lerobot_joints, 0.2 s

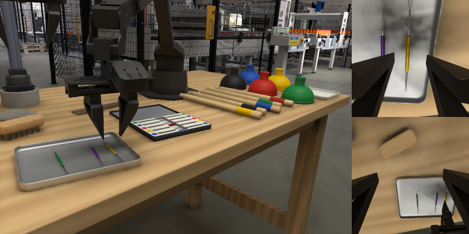R joints 64 41 33 1 106 65, 289 7 192, -2 0 -100, 1 100 0, 66. L joints 42 40 64 1 77 41, 448 115 42, -2 0 -100, 2 100 0, 33. Camera 942 -59 234, -80 51 -30, 53 85 3
{"right_j1.pos": 63.9, "right_j2.pos": 41.0, "right_j3.pos": 33.5, "right_j4.pos": 1.2, "right_j5.pos": 106.1, "right_j6.pos": 64.7, "right_grip.pos": 100, "left_j1.pos": 42.1, "left_j2.pos": 40.0, "left_j3.pos": 64.3, "left_j4.pos": 0.8, "left_j5.pos": 76.6, "left_j6.pos": 40.9, "left_grip.pos": 49}

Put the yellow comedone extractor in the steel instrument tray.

{"right_j1.pos": 63.9, "right_j2.pos": 41.0, "right_j3.pos": 33.5, "right_j4.pos": 1.2, "right_j5.pos": 106.1, "right_j6.pos": 64.7, "right_grip.pos": 100, "left_j1.pos": 42.1, "left_j2.pos": 34.5, "left_j3.pos": 68.1, "left_j4.pos": 0.8, "left_j5.pos": 78.5, "left_j6.pos": 40.9, "left_grip.pos": 78}
